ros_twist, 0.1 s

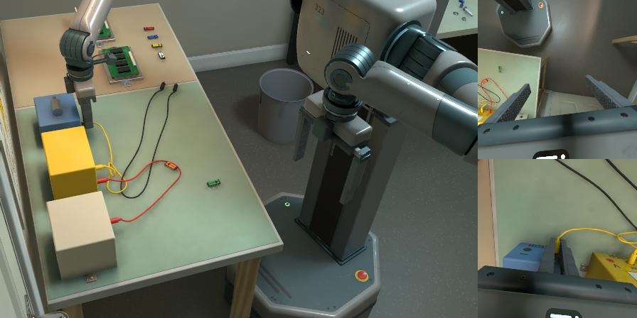R 598 -420 847, -2 1 -100, 30 95 0, 11. L 431 292 1158, 0 0 -100, 0 100 0, 128. Base. Camera 1121 790 1990, -49 -52 -70, -79 61 9

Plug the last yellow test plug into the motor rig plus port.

right_twist: {linear: {x: 0.008, y: -0.002, z: -0.004}, angular: {x: 0.00, y: 0.00, z: 0.00}}
right_gripper: {position: 0.000}
left_twist: {linear: {x: 0.000, y: 0.000, z: 0.000}, angular: {x: 0.00, y: 0.00, z: 0.00}}
left_gripper: {position: 0.128}
cmd_vel: {linear: {x: 0.000, y: 0.000}, angular: {z: 0.00}}
